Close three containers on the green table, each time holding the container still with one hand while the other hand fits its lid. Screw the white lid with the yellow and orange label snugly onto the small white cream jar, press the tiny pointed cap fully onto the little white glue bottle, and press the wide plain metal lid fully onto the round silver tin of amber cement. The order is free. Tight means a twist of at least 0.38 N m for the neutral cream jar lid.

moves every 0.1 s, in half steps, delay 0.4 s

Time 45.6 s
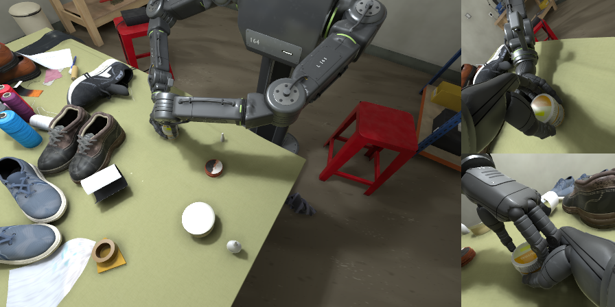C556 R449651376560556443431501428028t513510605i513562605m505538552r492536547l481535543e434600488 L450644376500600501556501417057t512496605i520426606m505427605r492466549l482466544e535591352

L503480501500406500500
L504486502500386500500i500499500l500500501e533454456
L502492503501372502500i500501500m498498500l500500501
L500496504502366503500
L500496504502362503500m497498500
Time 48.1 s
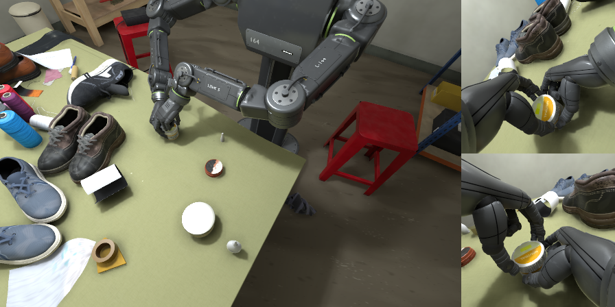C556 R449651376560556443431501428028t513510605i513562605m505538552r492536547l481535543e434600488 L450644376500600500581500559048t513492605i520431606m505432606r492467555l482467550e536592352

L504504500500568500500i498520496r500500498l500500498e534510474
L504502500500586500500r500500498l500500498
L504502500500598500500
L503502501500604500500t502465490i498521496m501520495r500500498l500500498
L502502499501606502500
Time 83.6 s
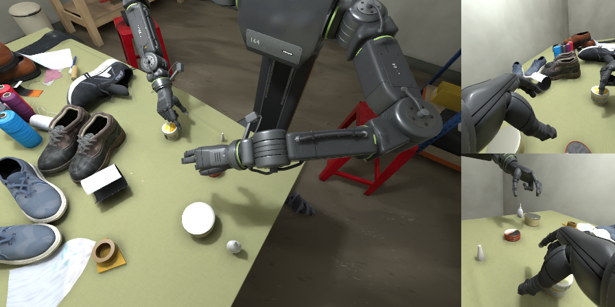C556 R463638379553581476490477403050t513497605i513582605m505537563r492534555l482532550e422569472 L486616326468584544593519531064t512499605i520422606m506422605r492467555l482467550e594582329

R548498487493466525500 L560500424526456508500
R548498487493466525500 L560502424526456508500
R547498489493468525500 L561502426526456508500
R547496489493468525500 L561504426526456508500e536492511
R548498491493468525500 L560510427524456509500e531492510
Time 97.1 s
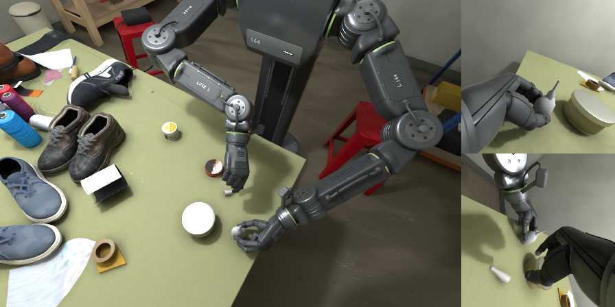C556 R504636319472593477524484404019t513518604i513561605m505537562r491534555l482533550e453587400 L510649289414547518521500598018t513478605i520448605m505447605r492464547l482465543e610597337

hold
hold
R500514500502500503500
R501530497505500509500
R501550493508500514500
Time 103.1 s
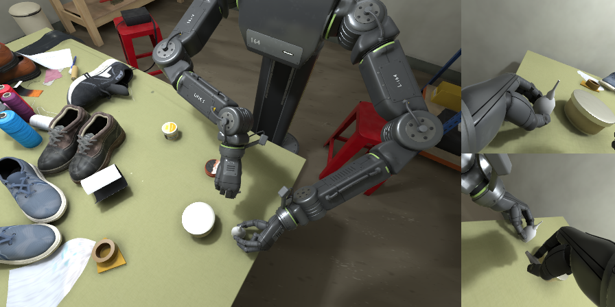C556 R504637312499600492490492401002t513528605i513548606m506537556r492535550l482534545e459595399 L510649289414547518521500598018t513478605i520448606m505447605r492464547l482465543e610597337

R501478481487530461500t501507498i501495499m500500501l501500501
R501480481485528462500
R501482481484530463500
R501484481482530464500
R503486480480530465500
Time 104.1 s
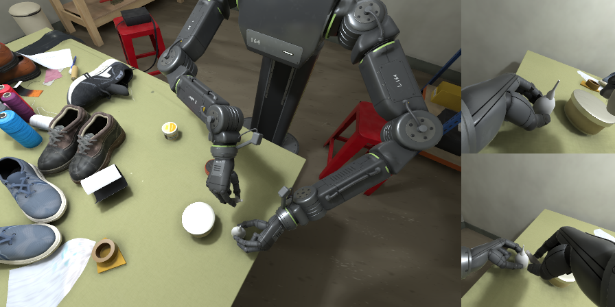C556 R506628303541586469448494415002t513529605i514549606m506537557r492535551l482534546e461603402 L510649288414547518521500598018t513478605i520448606m505447605r492464547l482465543e610597337

R504500479472530470500i501491497m500500499r500500499l500500499
R505502481472530470500t501509497i501490496m500500498r500501498
R505502481473532472500t501510496l500500498
R507502480473532472500m500500498r500501498e553532504 Lt500483495m500507497
R507502480471532473500t501510497m500501498l500501499e547522498
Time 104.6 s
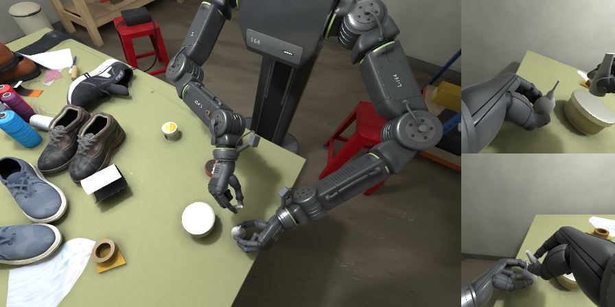C556 R507626298550569447431494428002t513529604i514549606m506537557r492535551l482534546e466610404 L510649288414547518521500598018t513478605i520448606m505447605r492464547l482465543e610597337

R505506481475528475500r500500498l500501499e539512496
R505508485480520481500e532508496
R503508494487514489500t500508498i501492498m500500499e523506496
Rt500505499i501495499m500500501r500500501l500500501
R500502500496504498500m500499502r500500502
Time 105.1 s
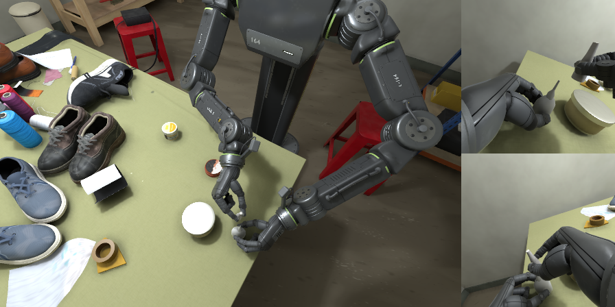C556 R508626293548548426417497444000t514529604i513548606m506537554r492536548l482534544e475618406 L510649288414547518521500598018t513478605i520448606m506447605r492464547l482465543e610597337

Rr500499503l500499502
Rm500499502
R499498503
hold
R500504500
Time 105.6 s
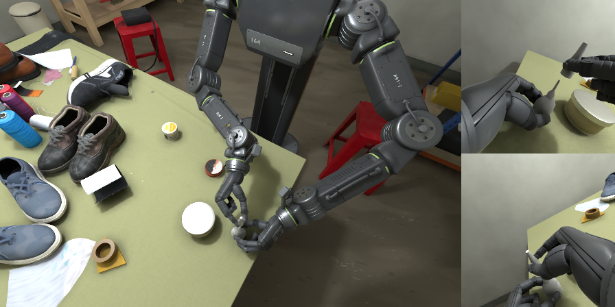C556 R508627291544537418412500453002t513529605i513548606m506538554r492536548l482535544e479619406 L510649288414547518521500598018t513478605i520448606m506447605r492464547l482465543e610597337

R501512497e499492494
R501520497e498490492
R500526500e494490494
R498528501e495494496
R499530503e496496498
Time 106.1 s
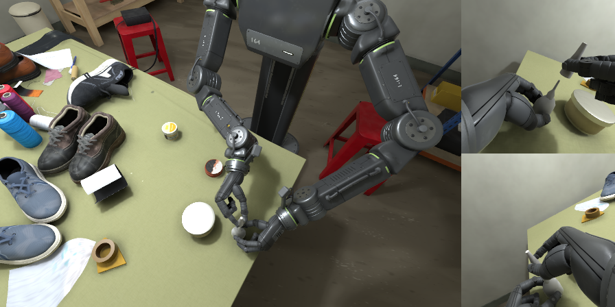C556 R508627290544536418412500453002t513529605i514548606m506537556r492535550l482534545e479619406 L510649288414547518521500598018t513478605i520448606m506447605r492464547l482465543e610597337

R499528503e498496497
R499526503e498494497
R499518503
hold
hold
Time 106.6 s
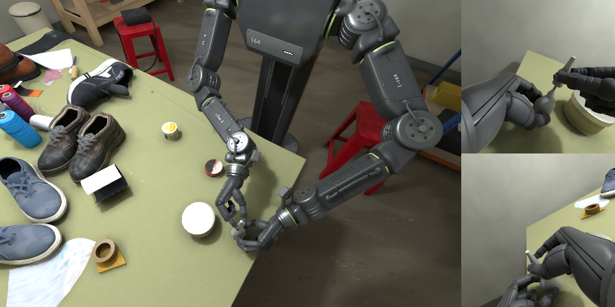C556 R509632290544536418412500453002t513529605i514548606m506537556r492535550l482534545e479618405 L510649288414547518521500598018t513478605i520448606m506447605r492464547l482465543e610597337

hold
hold
R499502503t501509497i501492497
R498506501i501491497m500501499r500500499e497494495
R499510503t501510497i501491497r499501499l500501499e494490494
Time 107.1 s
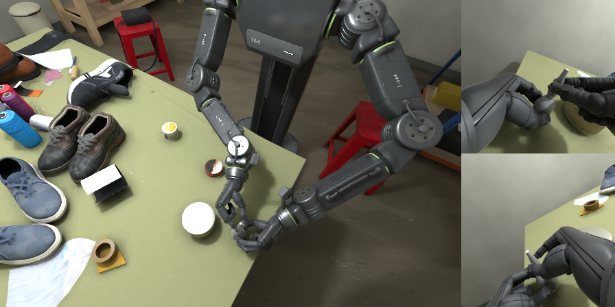C556 R509636290544536418412500453002t513529605i514548606m506537556r492535550l482534545e478617405 L510649288414547518521500598018t513478605i520448606m506447605r492464547l482465543e610597337

R498510501m500501498r499501498e492488491
R499512503e493490492
R499510503e496490493
R499512503e496490493
R499514503t500512496i502489496m500500499r500500499l501500499e499490494
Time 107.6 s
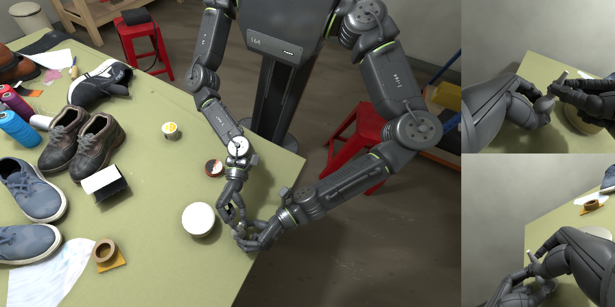C556 R509637290544536418412500453001t513529604i513548606m506537555r492535549l482534545e478617404 L510649288414547518521500598018t513478605i520448606m506447605r492464547l482465543e610597337

Rt499513495i502487495
Rt498515495i502485495
R498510501t498516494i502484494m500500499
Rt498518493i503482493r500501499
Rt498519492i503481492
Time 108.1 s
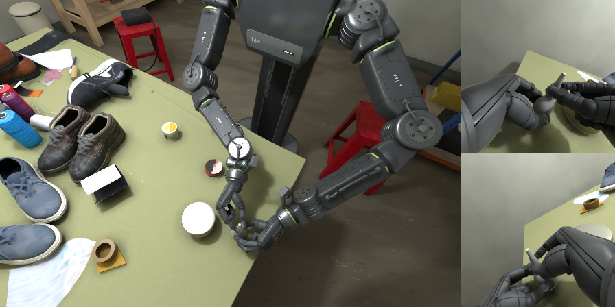C556 R509638290544536418412500453001t515530604i513548606m506538554r491536548l482535544e477615403 L510649289414547518521500598018t513478605i520448606m506447605r492464547l482465543e610597337

hold
Rt496517493i500483492
R499500503t496516494i499485493
R499496503t496514495i499486495e493492495 Lt501483495i498511496m499507498
R499494503i501488495e489486493
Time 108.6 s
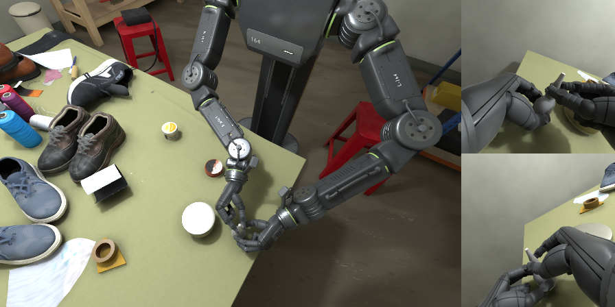C556 R509639290544536418412500453000t517530604i517547606m506538553r491536547l482535543e477614403 L510649289414547518521500598018t513478604i520447606m506447605r492464547l482465543e610597337

R499490503t497513495i499488495e487482489
Ri501488495
Rt499512496i501488496
R499496503t500509497i502492497
Rt500506499i501494499m500500501r500499501l500500501
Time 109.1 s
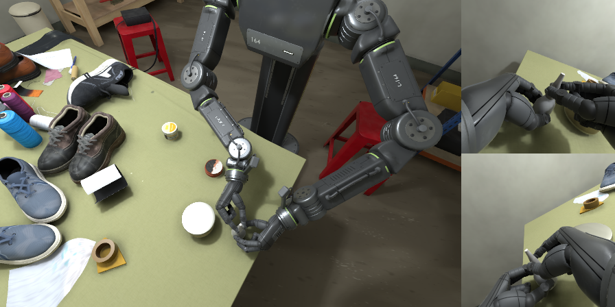C556 R509638290544536418412500453000t515530604i515547606m506538553r491536547l482535543e476614402 L510649289414547519521500598018t513478604i520448606m506447605r492464547l482465543e610597337

Rm500499502r500499502
Rt500508498i501493498m500499503l500500502
Rt500507498i501494498r500500502
Rl501499501
Rt500503499i500497499 Lt500491498i499505498m500504499
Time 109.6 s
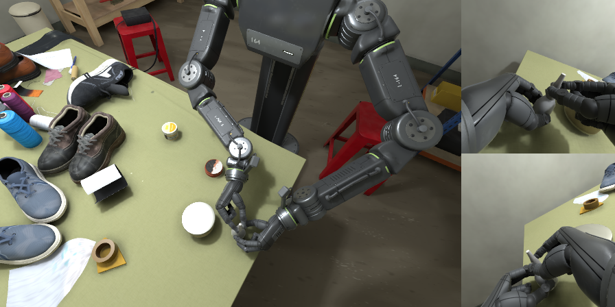C556 R509638290544536418412500453001t513529604i514548606m506538553r491536547l482535543e475612401 L510649289414547519521500598018t513478605i520448605m505447605r492464547l482465543e610597337

Rt500499500i500500501m500500499r500500499l500500499 L499498503t499500500i500501500m500501500
R499496503i500501500 Lt500501500i500499500m500499500
Rt500498500i500501500 Lt500501500i500498500m500498500
Rt500498500i500502500 Lt500502500i500498500m500497500
Rt500497500i499503500 Lt500502500i500497500m500497500
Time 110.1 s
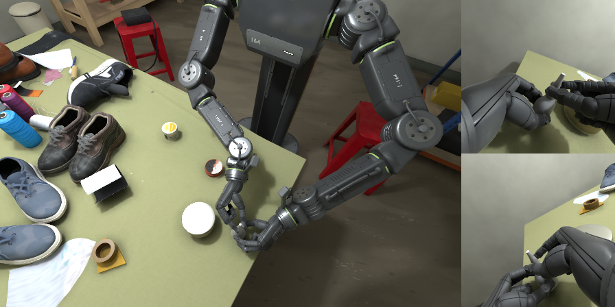C556 R509638290544536418412500453001t513529605i514548606m506537556r491535550l482534545e475612401 L510649289414547519521500598019t513479605i520448605m505447605r492464547l482465543e610597337

Rt500493500i499509499m500500502r500500502l501499502 Lt500508500i500490500m500491500r500500501l500500501
Rt500488500i499512499m500500504l501498503 Lt500512500i500485500m500487500r500503503l500502505
Rt500485500i499516499r500498503l501499505 Lt499516500i500482500m500483500r500502505l500501504
Rt500483500i500517500r500498503 Lt499510500r500501503l500501502
Rt500486500i500514500m499500504r500499504 Lr500500502l500500501
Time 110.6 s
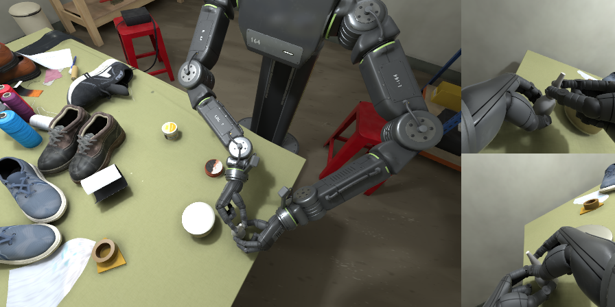C556 R509637290544536418412500453006t512526605i513550607m506537555r492535549l482534544e474612401 L510649289414547519521500598025t513482605i520445606m506444606r492464547l482465543e610597337

Rt500492500 Lr500500502l500500501
Rt500497499m500500503r500500502l500500501
Lr500500502l501500501
Lr500500502l501500501
Ll501500501
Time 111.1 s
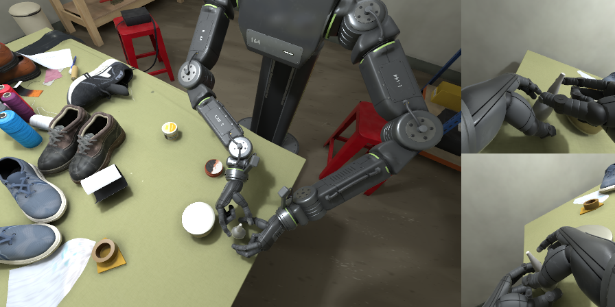C556 R509637290544536418412500453036t512506605i512572606m506537559r492534553l482533549e474612401 L510649289414547519521500598059t512497605i520425606m506426606r492466552l481467547e610597337

R499496503 L499496503l500500501
Lr500500501l500500501
R495494512 L506494503
R487492526e482518522 L519492501
R478482542e465524536 L535484496
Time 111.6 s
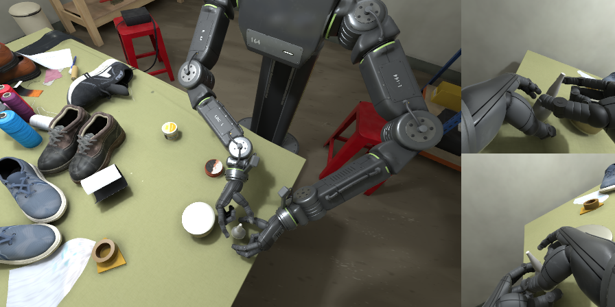C556 R509637290544536418412500453041t512503604i512575606m505537562r492534555l482533550e474612401 L510649289414547519521500598060t512497605i520425606m506425606r492466554l482467548e610597337

R472466555500498500500 L547474494
R467454563503496501500 L553458493
R468452564506492503500 L557444495
R468452569511488507500 L560432500
R467452576518482511500 L563422510
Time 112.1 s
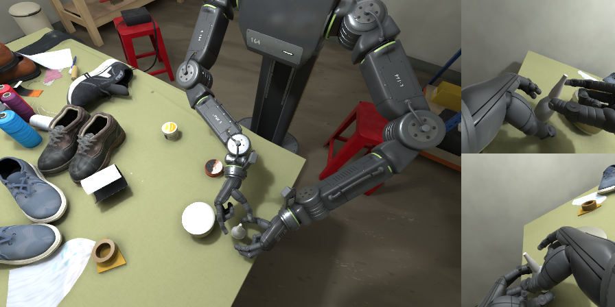C556 R507636293544537418412500453041t512503604i512575606m505537562r492534555l482533550e472614404 L512649288414547519521500598060t512497605i520425606m506425606r492466555l482467550e612597338

R466450586521478513500e402448542 L563420517
R465448591523474517500e398434544 L558422520
R466454586522474515500e409434542 L549434521
R472464571519478512500e430444535 L535448517
R482474549512484509500 L523466512
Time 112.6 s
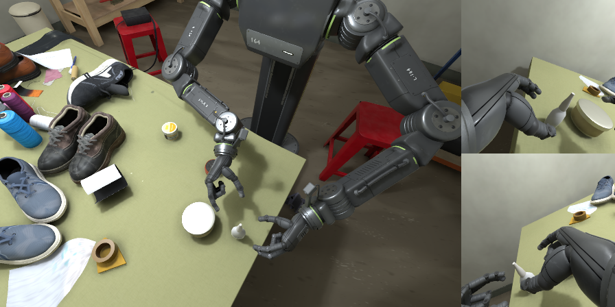C556 R501628305546542422414500449041t512503604i512575606m505537562r492534555l482533550e458613412 L524639287414547518521500598060t512497605i520425606m506425606r492466555l482467550e623591340

L511480507
R496492514 L504490507
hold
hold
hold
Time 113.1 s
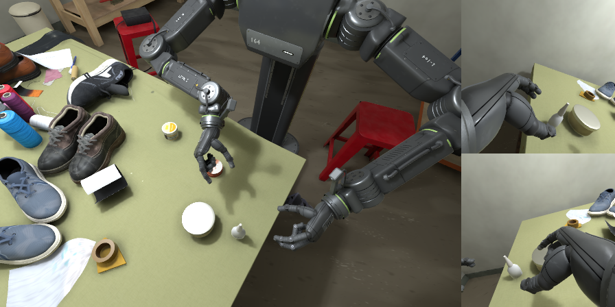C556 R495620320552556435422500437041t512503604i512575606m505537562r492534555l482533550e442602420 L533627289414547518521500598060t512497605i520425606m506425606r492466555l482467550e633580344

hold
hold
hold
hold
hold
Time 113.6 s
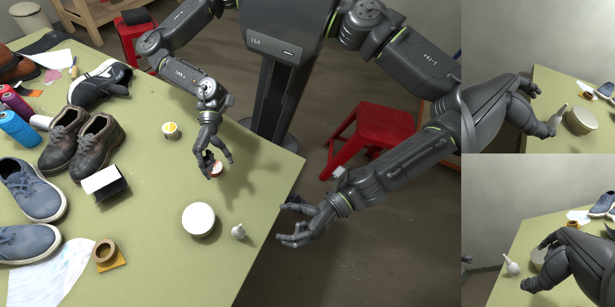C556 R495620322553557437424500435041t512503604i512575606m505537562r492534555l482533550e440601421 L534626290414547519521500598060t512497605i520425606m506425606r492466555l482467550e634580344

hold
hold
hold
hold
hold
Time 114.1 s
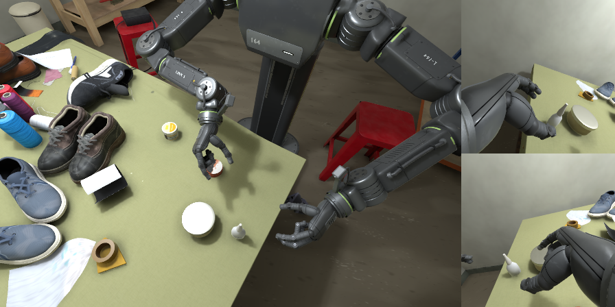C556 R495620322553557437424500435041t512503604i512575606m505537562r492534555l482533550e440601421 L534626290414547519521500598060t512497605i520425606m506425606r492466555l482467550e634580344

hold
hold
hold
hold
hold
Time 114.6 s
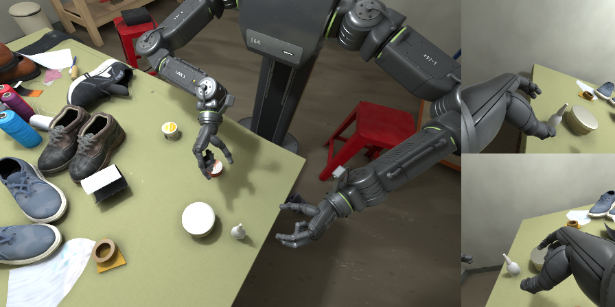C556 R495620322553557437424500435041t512503604i512575606m505537562r492534555l482533550e440601421 L534626290414547519521500598060t512497605i520425606m506425606r492466555l482467550e634580344

hold
hold
hold
hold
hold
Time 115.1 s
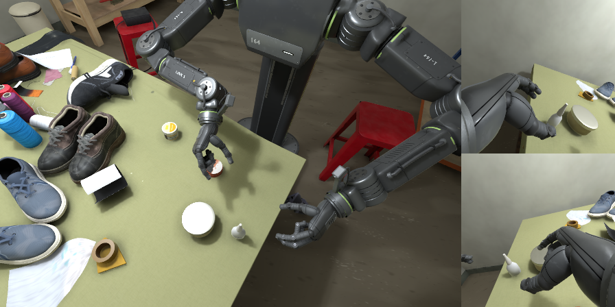C556 R495620322553557437424500435041t512503604i512575606m505537562r492534555l482533550e440601421 L534626290414547519521500598060t512497605i520425606m506425606r492466555l482467550e634580344

done
